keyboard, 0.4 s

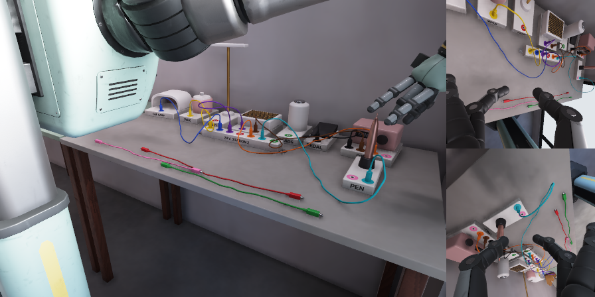R 411 192 630, -30 92 25, -85 -14 -50, 41, tips 0 -30 145, 23 103 129, 0 29 147, -23 102 130. L -276 158 1056, 56 83 1, 73 -48 -48, 40, tips 0 30 145, 23 -103 129, 0 -27 146, -23 -101 131. Base. Camera 1180, 0 39 92, 100 1 0

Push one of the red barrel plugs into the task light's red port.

R> a25 r35 s1 i14 q1 x16 thumb 0 8 -1 middle 0 -11 -2 ring 0 -1 1
